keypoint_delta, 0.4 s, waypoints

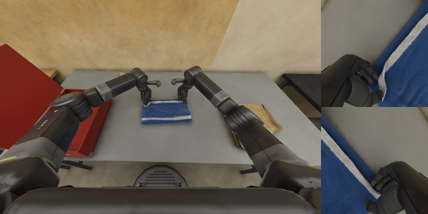R 152 563 480, 12 91 -40, -25 42 87, 29, tips 15 25 124, 21 69 125, 4 69 125, -12 70 122, -28 71 110. L -93 565 463, -9 91 -40, -21 -41 -89, 23, tips 15 -30 124, 21 -68 125, 4 -67 125, -12 -63 121, -28 -65 109. Base. Head 0 52. Camera 600, 0 80 60, 100 0 0

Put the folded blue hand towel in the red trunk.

R507467499470534563481505565t500500500i500500500m500500500r500500500l501500500 L492485515510533563521508581t500505500i500499500m500498500r500493500l501493500 B500500500 E500500
